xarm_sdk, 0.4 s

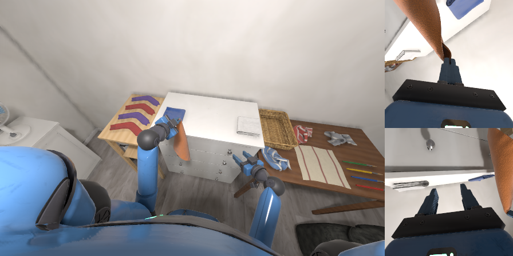R 475 -180 459, 76 46 -46, -52 86 0, 55. L 512 177 632, 87 -18 -46, 45 67 58, 2. Base. Head 11 52. Camera 104 15 1117, 61 12 -78, 20 -98 0
right.set_servo_cartesian([475.1, -180.0, 458.8, 179.8, 62.3, -149.1])
right.set_gripper_position(495)
left.set_servo_cartesian([512.1, 176.8, 631.9, 128.3, 41.9, 105.9])
left.set_gripper_position(22)
base.move(0.0, 0.0, 0.0)
head.move(11.5, 51.6)

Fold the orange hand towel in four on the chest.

right.set_servo_cartesian([477.0, -161.9, 453.7, 177.5, 66.8, -142.7])
left.set_servo_cartesian([525.1, 162.4, 664.5, 118.6, 33.0, 92.1])
left.set_gripper_position(0)
base.move(-0.1, 0.0, 0.0)
